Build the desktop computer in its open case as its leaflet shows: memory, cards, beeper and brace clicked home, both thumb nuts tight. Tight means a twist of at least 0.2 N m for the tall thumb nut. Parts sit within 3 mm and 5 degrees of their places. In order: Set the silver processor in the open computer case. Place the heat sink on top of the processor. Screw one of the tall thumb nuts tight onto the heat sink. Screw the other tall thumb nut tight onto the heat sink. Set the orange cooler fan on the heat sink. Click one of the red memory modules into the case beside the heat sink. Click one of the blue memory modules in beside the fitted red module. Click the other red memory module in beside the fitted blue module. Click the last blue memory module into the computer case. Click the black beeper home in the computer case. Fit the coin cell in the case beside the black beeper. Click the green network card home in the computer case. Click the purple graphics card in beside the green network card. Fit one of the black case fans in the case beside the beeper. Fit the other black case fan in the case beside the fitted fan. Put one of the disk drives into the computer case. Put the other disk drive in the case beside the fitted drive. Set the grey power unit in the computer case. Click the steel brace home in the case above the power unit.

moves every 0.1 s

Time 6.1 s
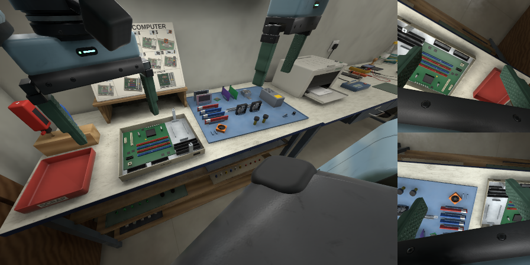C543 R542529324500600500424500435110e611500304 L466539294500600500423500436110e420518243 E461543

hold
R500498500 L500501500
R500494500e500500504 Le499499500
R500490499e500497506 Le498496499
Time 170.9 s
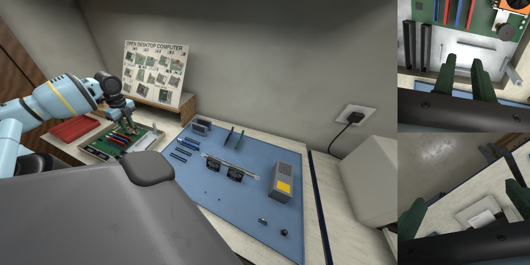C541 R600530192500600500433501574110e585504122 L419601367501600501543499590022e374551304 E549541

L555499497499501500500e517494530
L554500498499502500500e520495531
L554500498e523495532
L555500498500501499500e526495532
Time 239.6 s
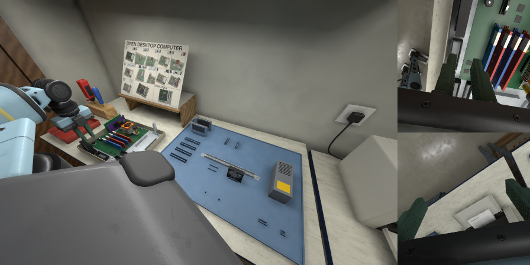C541 R600530192500600500433501574110e585504122 L383601352500600501542499591021e366549277 E549541

L554498489
L554500488e502499512
L554500488500501499500e503503515
L555500489e504501520
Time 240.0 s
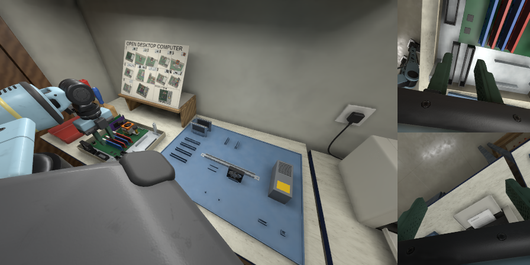C541 R600530192501600500433501574110e586504122 L406601347500600501543500590032e366549281 E549541

L554501489e506501525
L553501489e508501529
L554500489499501500500e511499536
L554500489e514497540
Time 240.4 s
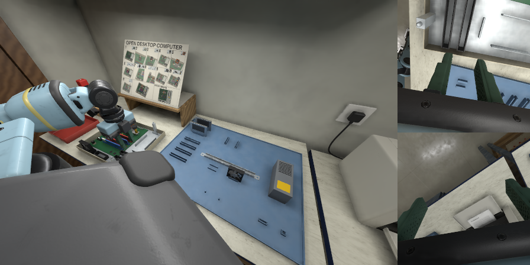C541 R600530192500600500433501574110e586504122 L430600342500600500544500590032e370549295 E549541

L554501489500501499500e518497541
L554501488500501499500e524498544
L553499488e531496547
L554499489500501500500e536495549
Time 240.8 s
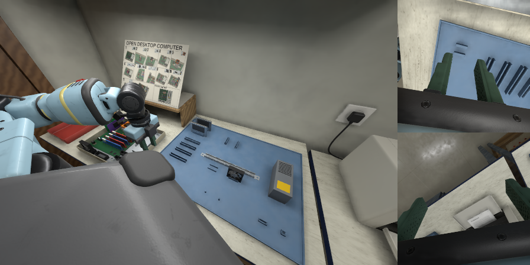C541 R600530192500600500433501574110e585504122 L451600338500600500545500589032e381547315 E549541

L553500490e541496547
L554501489499501499500
L554500489
L553500489500501499500
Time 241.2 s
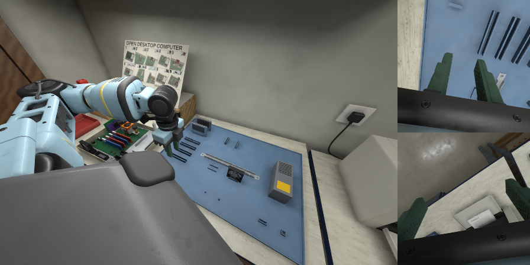C541 R600530192501600500433501574110e585504122 L478600333500600500546500589032e401545335 E549541

L554500488
L553500488500501500500e558493526
L554500489e561493520
L553500489e560496514
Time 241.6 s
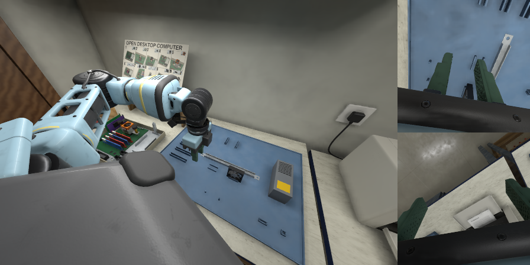C541 R600531192500600500433501574110e586504122 L502601328500600500547500588032e428544347 E549541

L553502488500501499500
L553503489
L554503489500501499500
L546508490
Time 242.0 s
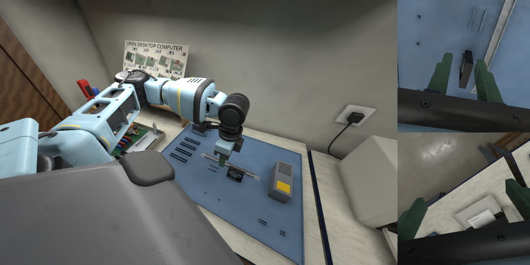C541 R600531192500600500433501574110e586504122 L526602323500600500548500588032e454544349 E549541

L536512492
L522511496e524502496
L509506499
hold
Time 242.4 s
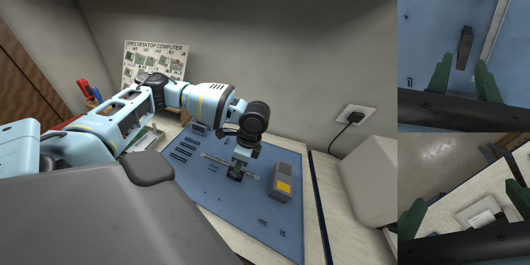C541 R600530192500600500433501574110e585504122 L536606321500600500548500588032e465545348 E549541

hold
hold
hold
L498509500500501501500
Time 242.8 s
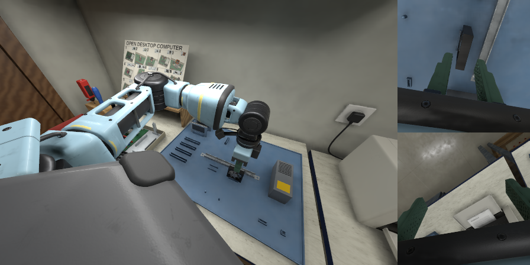C541 R600530192500600500433501574110e585504122 L537606321501600500548500588032e464545348 E549541

L497518500
L499520500
L500518500
L500515500
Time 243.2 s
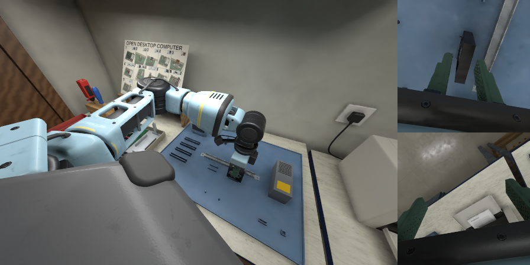C541 R600530192500600500433500574110e585504122 L536614321500600500549500587032e465549348 E549541

L500512500
L500507500
hold
hold
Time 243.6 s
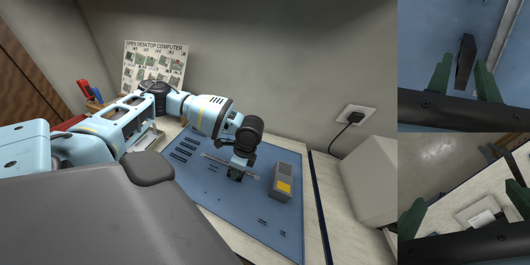C541 R600530192500600500433500574110e585504122 L536617321500600500549500587032e465550347 E549541

L500500500500500500468
hold
hold
hold
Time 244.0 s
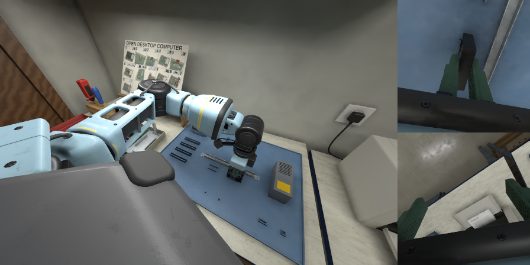C541 R600530192500600500433500574110e585504122 L536617321500600500549500587014e465550347 E549541

L500498500
L500492500
L500484500
L500478500
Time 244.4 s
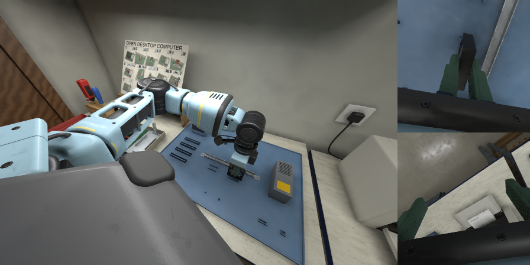C541 R600530192500600500433500574110e585504122 L536612321500600500549500587014e465549348 E549541

L500476500e500486500
L500485500
L500495500
hold
hold
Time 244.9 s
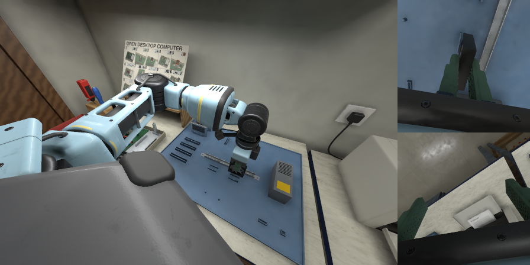C541 R600531192500600500433500574110e586504122 L536607321500600500549500587014e464546348 E549541

L494485501
L487470502
L473467505
L459474508
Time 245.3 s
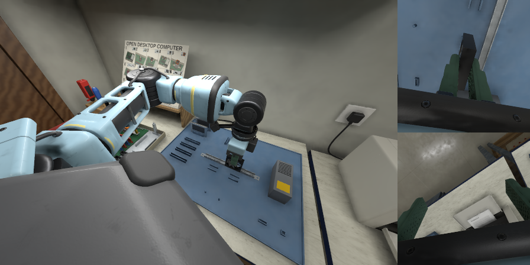C541 R600531192500600500433500574110e585504122 L530597322500600500549500587014e457542349 E549541

L451482509500499500500
L449489509
L448494509499499501500e446498494
L447498510499499501500
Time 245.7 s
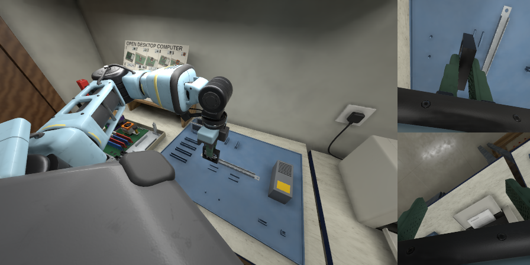C541 R600530192500600500433500574110e586504122 L508591326500600500548500588014e434540348 E549541

L446500510500499501500
L446500509500499501500
L447500509500499501500
L448500509
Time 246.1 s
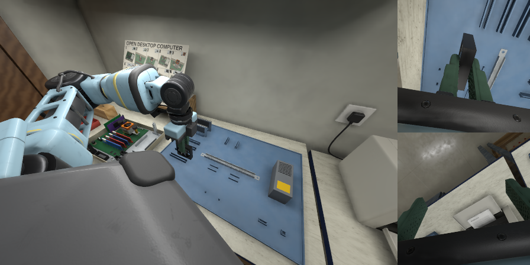C541 R600530192500600500433500574110e586504122 L487591329500600500547500588014e408543339 E549541

L448500510500499500500
L447500510500499500500
L447500509500499501500e456510458
L447500509500499501500e460511454
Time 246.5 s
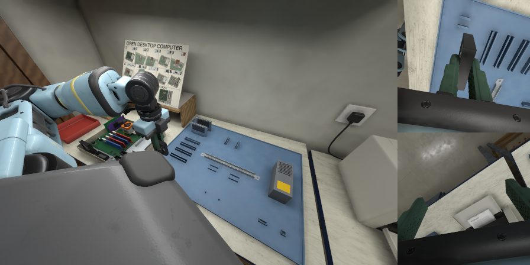C541 R600530192500600500433500574110e586504122 L460591334500600500545500589014e385547321 E549541

L448500509e466511453
L448500509500499501500
L448500509e475499453
L447500510500499500500e479489453
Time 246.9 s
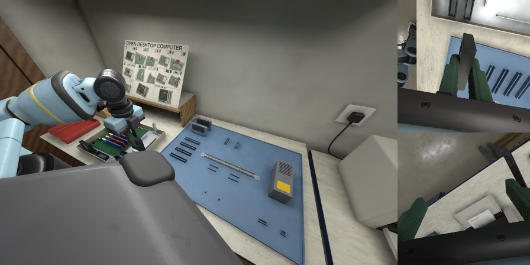C541 R600530192500600500433500574110e586504122 L437591337500600499544501590014e372549299 E549541

L447500510e483486455
L448499510501499501500e488494462
L448500510501499501500
L448503510500499500500
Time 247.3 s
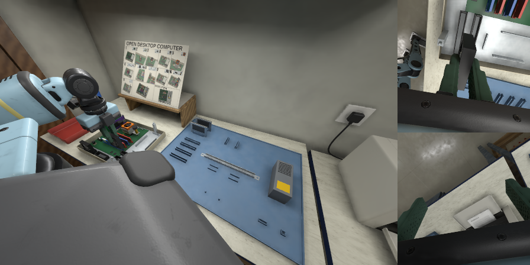C541 R600530192500600500433500574110e586504122 L417591341500600500543500590014e366546282 E549541

L448507509e496502476
L450512509500499501500e497505481
L456523508e499506488
L464531507e499508490
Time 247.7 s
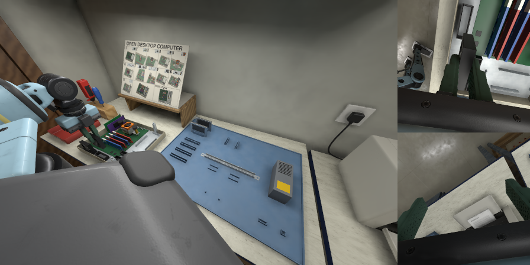C541 R600530192500600500433500574110e585504122 L392598345500600499542501591014e365548274 E549541

L479533504
L493529502
L499517501
L501505500
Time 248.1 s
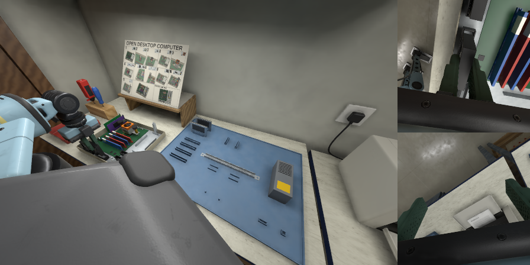C541 R600530192500600500433501574110e585504122 L386609346499600499542501591014e365550272 E549541

L501500500
hold
hold
hold
L500505501500499499500
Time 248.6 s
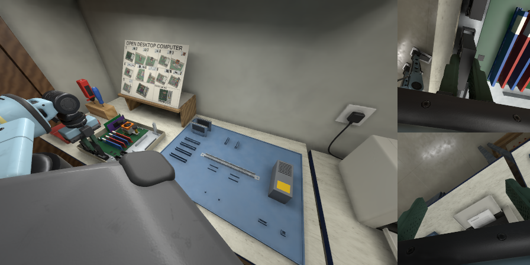C541 R600530192500600500433500574110e585504122 L386609346499600499542501591014e365550273 E549541

L500509501
L500509501500499499500
L500509501
L500510500e500505499
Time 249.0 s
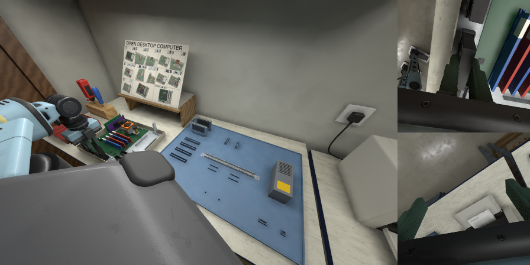C541 R600530192500600500433500574110e585504122 L386613346501600499541500591014e365551273 E549541

L500510500e500506498
L500507500e500503499
L500504500e500502499
hold
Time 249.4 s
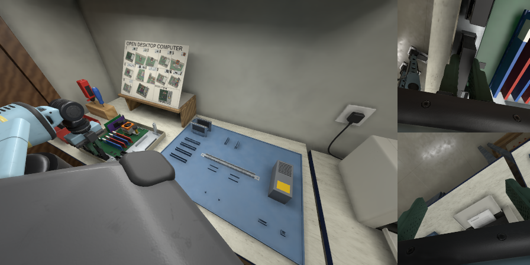C541 R600530192500600500433500574110e586504122 L386617346501600499541500591014e366553273 E549541

hold
hold
hold
L500501500500500500514
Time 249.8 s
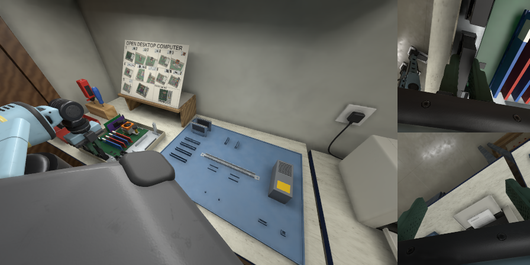C541 R600530192500600500433501574110e585504122 L386617346501600499541500591014e366553273 E549541

L500501500500500500507
L500497500
L500483500
L502469500
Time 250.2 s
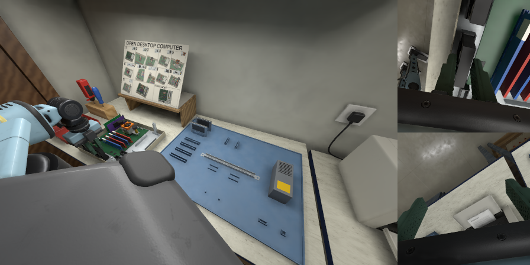C541 R600530192500600500433501574110e585504122 L386615346501600499541500591021e365552273 E549541

L515465503e500491507
L529469508500501500500e502495518
L541481512e504498527
L549493514500501500505e506497534
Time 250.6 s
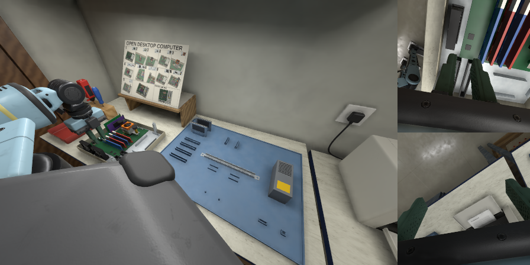C541 R600530192500600500433501574110e585504122 L397601350501600500541500591021e366549279 E549541

L551498515500501500500e509497539
L551500515500501500500e512498541
L552501515500501500500e515501542
L551501516500501500500e519499544
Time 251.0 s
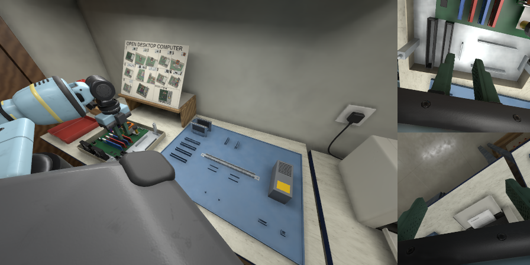C541 R600531192500600500433500574110e586505122 L417601356500600500543500590026e371549298 E549541

L550500517500501500500e522498544
L551500518500501499500e526498544
L551500518500501499500
L551500518500502500500
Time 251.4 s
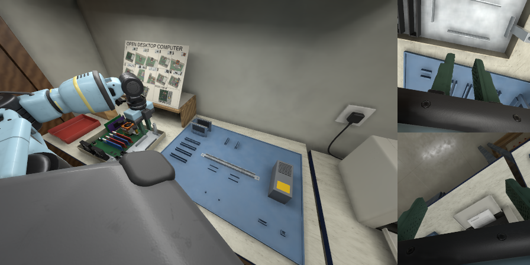C541 R600531192500600500433501574110e586504122 L440601364500600499544500590026e383547317 E549541

L550500518
L550500519
L550500519501501499500
L549500520
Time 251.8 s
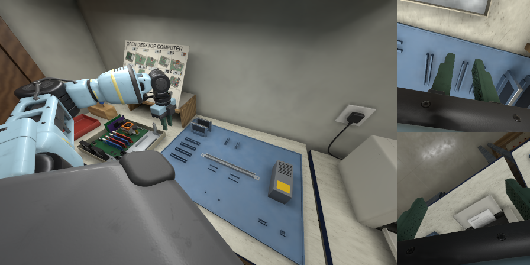C541 R600531192500600500433501574110e586504122 L465601373500600500546500589026e399545333 E549541

L549500521500501500500
L549500521500501500500
L550501521501502500500
L548502521e549497517
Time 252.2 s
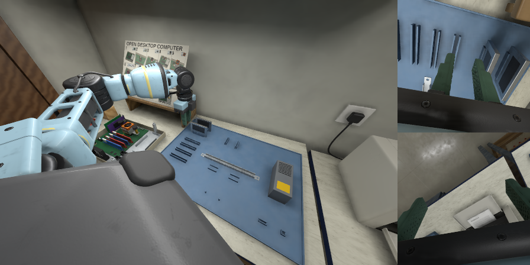C541 R600531192501600500433501574110e586504122 L484601382500600499547501588026e420545344 E549541

L539505517e540497511
L528507513
L514506507500501500500
hold
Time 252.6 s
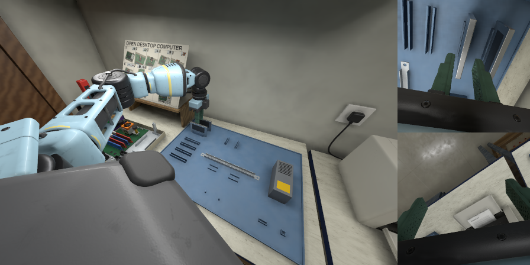C541 R600530192500600500433501574110e585504122 L499603388500600500548500588026e435545348 E549541

hold
hold
L498508501
L497517501501501499500
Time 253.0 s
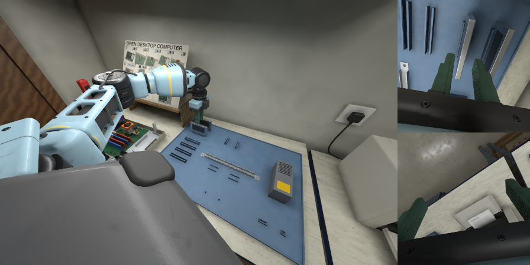C541 R600530192500600500433500574110e585504122 L499604389500600500549500587026e434545348 E549541

L497520500
L499517500500500500500
L500515500
L500513499
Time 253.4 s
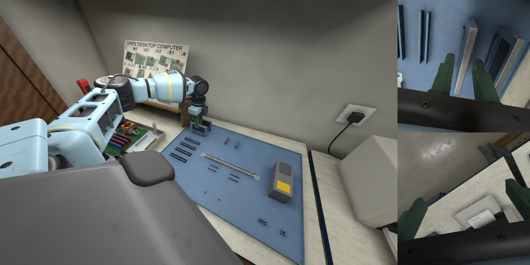C541 R600530192500600500433500574110e585504122 L499612389500600500549500587026e434548348 E549541

L500507500
hold
hold
L500500500500500500474
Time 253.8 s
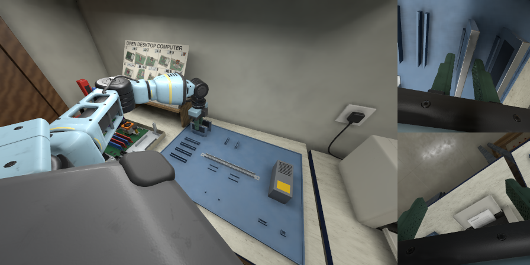C541 R600530192500600500433500574110e585504122 L499614389500600500549500587026e434549348 E549541

hold
hold
hold
L500499500
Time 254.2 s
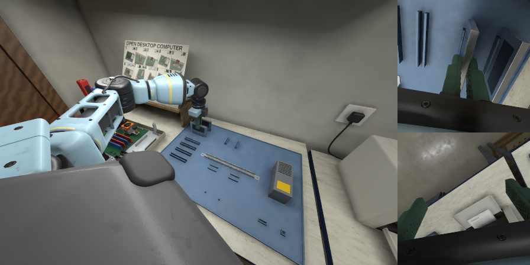C541 R600530192500600500433500574110e585504122 L499614389500600500549500587009e434549348 E549541

L500492500
L500483500
L500477499
L500476499
